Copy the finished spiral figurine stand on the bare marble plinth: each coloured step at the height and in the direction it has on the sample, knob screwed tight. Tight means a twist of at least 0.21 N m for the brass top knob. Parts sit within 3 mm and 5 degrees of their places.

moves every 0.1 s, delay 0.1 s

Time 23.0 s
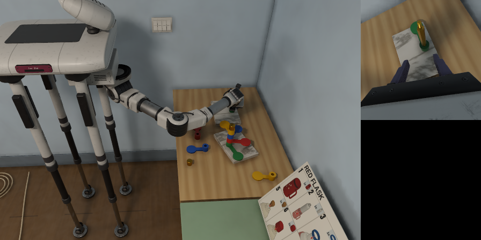C541 R571755578515578560597500476062e494706484

R482494487499531500500
R482496486498532501500
R481497485498532501500e484460490
R481497485499531500500e485468492
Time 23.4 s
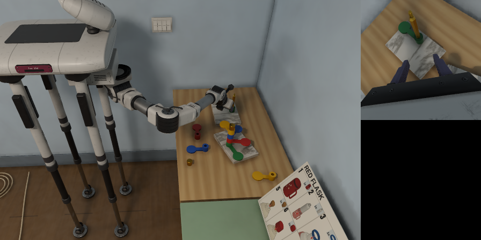C541 R565753573536579549581499441062e487694476

R481498484500531500500e488479494
R480499484499532501500e493489496
R479500484499532501500e498494500
R479500485499532501500
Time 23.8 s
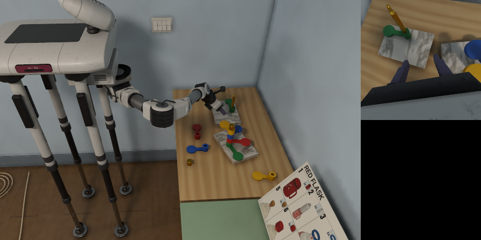C541 R556752567553580528547500412062e482684474

R478501484500532501500
R478503484500532501500
R477504484500531501500
R476504485499531501500
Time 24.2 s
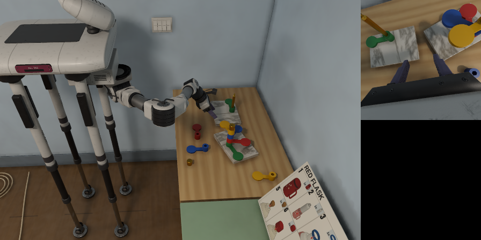C541 R545753559558581500499501400062e484684476

R476505485499531501500
R476506485500532501500
R475506485500532501500
R474507486500531501500
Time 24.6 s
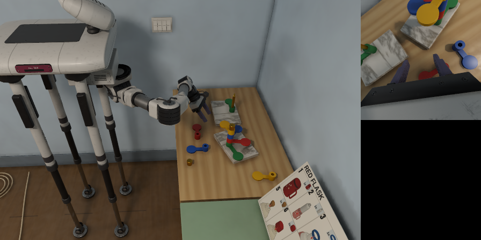C541 R535755553551582475455501411062e490687481

R474508486500531502500e513496515
R475508486500531502500e511477519
R476507487500529501500e509477518
R480506491500523501500e506492509
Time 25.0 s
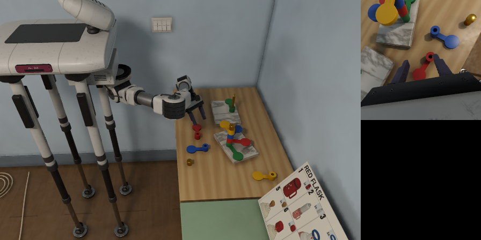C541 R525759547535583457422500438062e494681487

R487504494501516501500
R493503497
R498500499500503500500
hold
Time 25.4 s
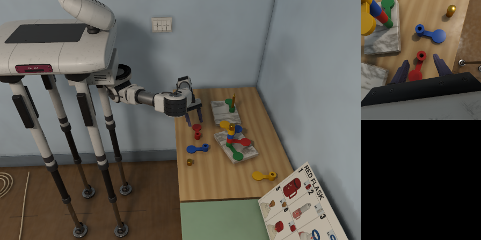C541 R521760545527584453413500450062e495682488

hold
R505514493
R509527486
R509533485
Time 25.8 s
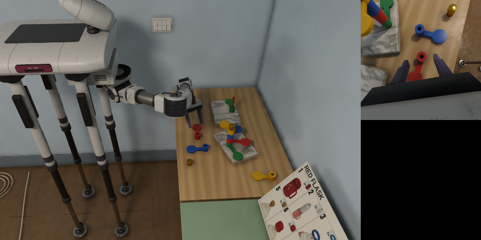C541 R522763543527584452413500450062e495683487

R507531490
R504526495
R501521498
R500512499
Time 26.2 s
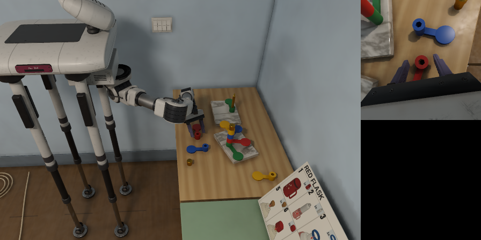C541 R525776540527584452413500450062e495690486

hold
hold
R500500500500500500460
R500500500500500500460
R500500500500500500460
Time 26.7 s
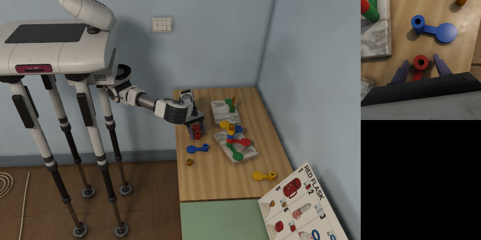C541 R525778540527584453413500450061e495691486

R500500500500500500460
R500500500500500500460
hold
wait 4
R502483503500498500500
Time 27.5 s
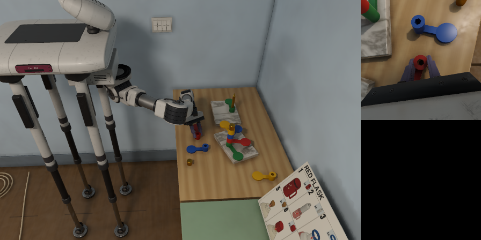C541 R525778540527584453413500450030e495691486

R506466507500494501500
R514456514500488501500
R521454521500482500500
R524453526500478500500
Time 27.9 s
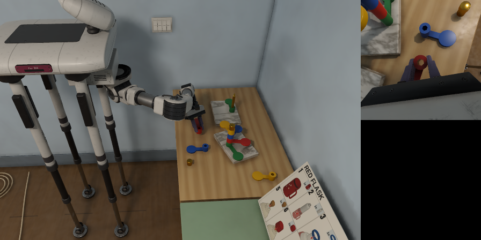C541 R528766543531584455418499443030e494684486

R525454527500477500500
R528457529500477500500
R531462533500477500500
R534469538501476501500e508506507
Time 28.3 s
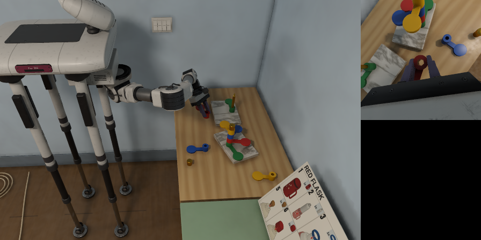C541 R538747554544584467441499419030e492673489

R536475541501475500500e513515509
R538483542500475500500
R539489544500476500500
R538496543500477500500
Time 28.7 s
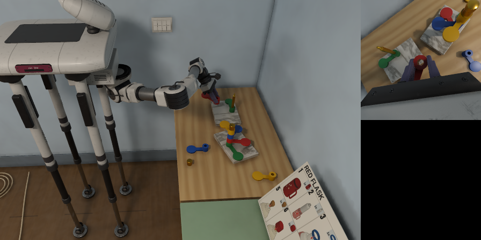C541 R555735573552584487477499403030e499676496

R535500539501480500500
R528501531501484500500
R519500522501489499500
R510501512500494499500
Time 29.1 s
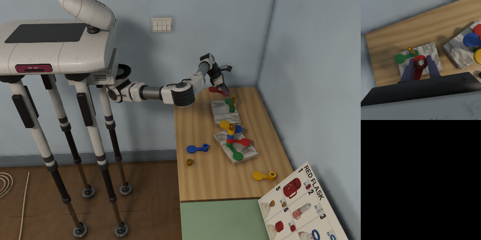C541 R567734587554584500501500400030e503679502

hold
hold
hold
hold
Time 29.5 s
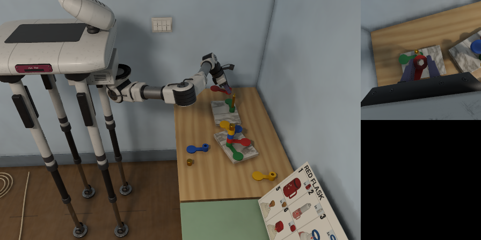C541 R570734590555584503506499400030e504680504

R510501504
R520502508
R523503510
R520504508500499500500
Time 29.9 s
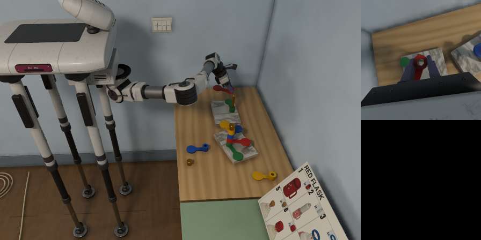C541 R575735592554584503506499400030e506680507

R513506505
R507510502
R502512501
R501512500
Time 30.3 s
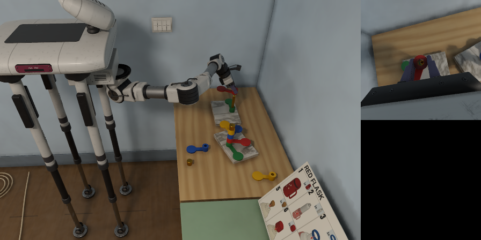C541 R580738594554584503507499400030e508683511

R500513500
R500514499
R500516500
R500518500
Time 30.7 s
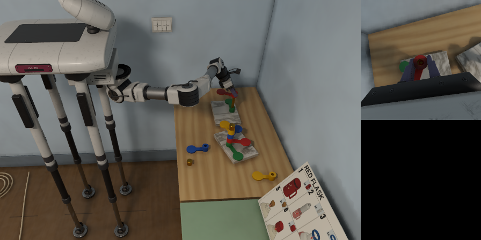C541 R580744594554584503507499400030e509686511

R500523500
R500528500
R500531500
R500530500
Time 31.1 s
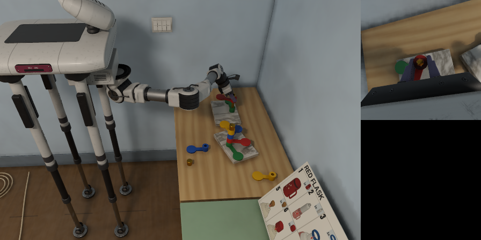C541 R580754594554584503507499400030e509691511

R500524500
R500517500
R500510500
R500505500
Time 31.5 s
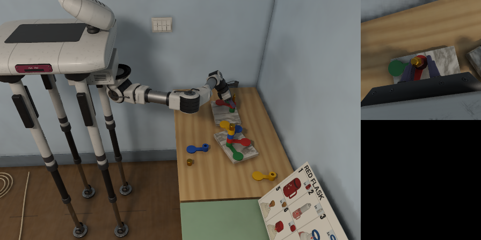C541 R580764594554584503507500400030e510696512

R500503500
hold
hold
R500501500
hold
hold
R500501500500500500500
R500501500500500500532
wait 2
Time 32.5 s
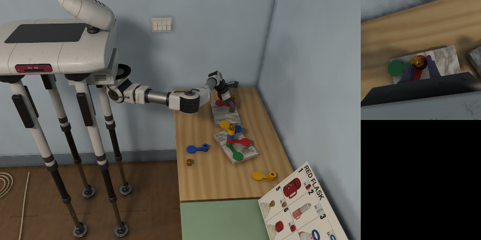C541 R580764594555584504507500400030e510697511

hold
hold
hold
hold
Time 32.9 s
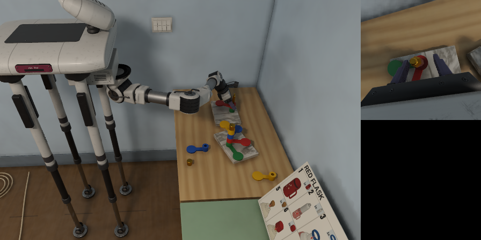C541 R580764594554584504507500400062e510697511

hold
R495496500
R483488498
R472480494
R467474484500498500500
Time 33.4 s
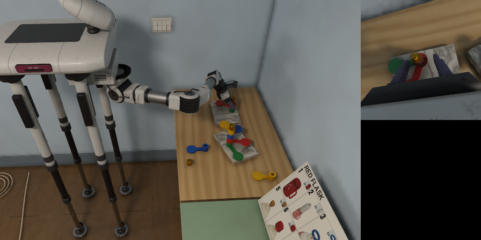C541 R577762594554584504507500400062e510695510

R467473473500495499500
R471476461500493499500
R474480455500492499500
R476484452500491499500
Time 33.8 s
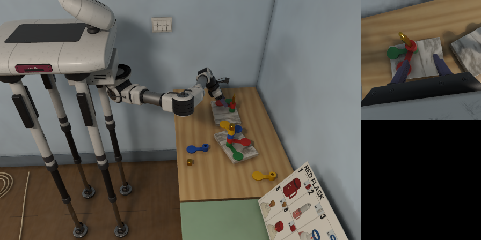C541 R562750581556583508514500401062e497687490

R475487451500491498500
R475491450501491499500
R474495450501492499500e442495455
R474499450501492499500e438496460
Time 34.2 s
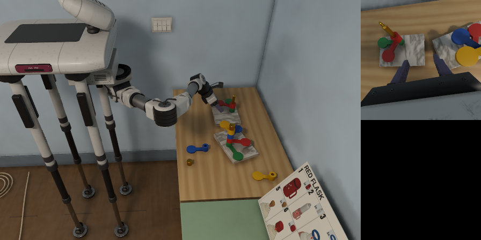C541 R553745563556581515526500403062e482685474

R474503450501491499500
R475508450501491499500
R475514451501491499500
R475518453501491499500
